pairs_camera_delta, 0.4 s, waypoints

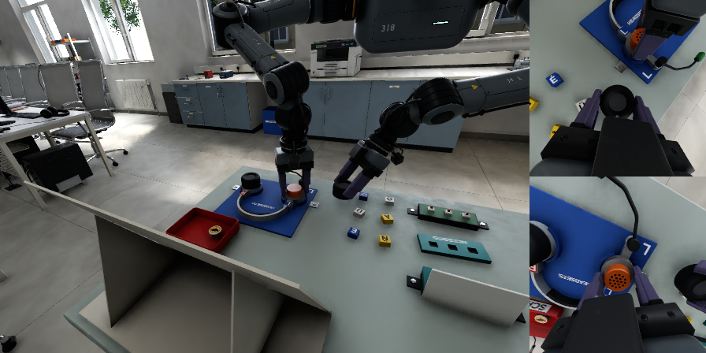R 84 36 676, 8 87 49, 99 -12 5, 54. L 218 28 650, -50 78 38, -9 -49 87, 58. Base. Camera 412, -8 -87 -49

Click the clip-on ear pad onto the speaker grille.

R: position x=+0 y=+0 z=+0 rotation rx=+0.0 ry=-0.4 rz=-0.2 grip=-18 | L: position x=+0 y=+0 z=+0 grip=-10 | base forward=+0 left=+0 turn_left=+0.0
